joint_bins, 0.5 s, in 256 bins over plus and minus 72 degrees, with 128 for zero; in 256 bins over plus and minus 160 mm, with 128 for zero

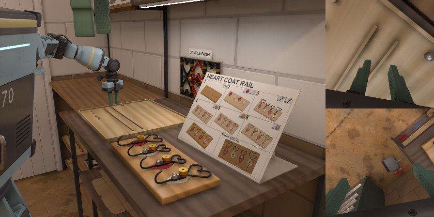R joints 146 57 -101 98 -61 113 -135, 380 -336 458, 0 0 -100, 0 100 0, 110. L joints 104 95 -119 62 103 -67 -76, 232 773 52, 0 0 -100, 65 76 0, 31. Torso joints 506. Base. Camera 453 -714 457, 3 96 -29, 100 -4 -2

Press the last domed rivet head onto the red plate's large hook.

128 127 128 128 128 128 128 255 128 127 127 126 130 128 126 72 128 137 149 128
